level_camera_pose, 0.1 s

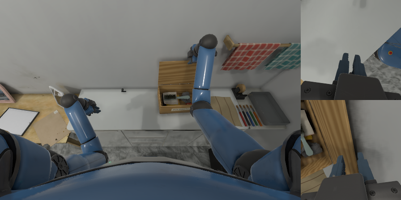R 263 503 630, -3 85 53, -5 -53 85, 30. L -357 693 353, 18 95 26, 55 12 -82, 13. Base. Head 0 58. Camera 882, 0 85 53, 100 0 0
R566626407497585553495447585030 L411673338518595526555512418013 B500500500 E500500

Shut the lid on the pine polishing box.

R566627408497585553495447585030
